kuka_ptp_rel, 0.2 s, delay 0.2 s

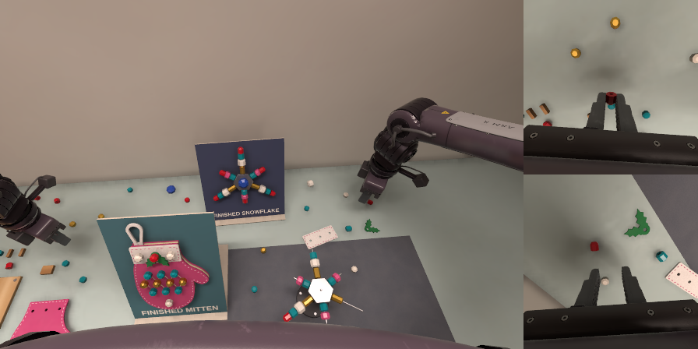R joints 83 45 -109 80 -65 -1 64, 520 -284 871, 0 0 -100, -88 47 0, 30. L joints 83 86 -111 90 -61 -1 -106, 362 526 872, 0 0 -100, -33 -94 0, 13. Torso joints 806. Base. Head 2 54. Camera 128 3 1507, 58 2 -82, 3 -100 0

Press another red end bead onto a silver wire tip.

L: GRIP(0.1)
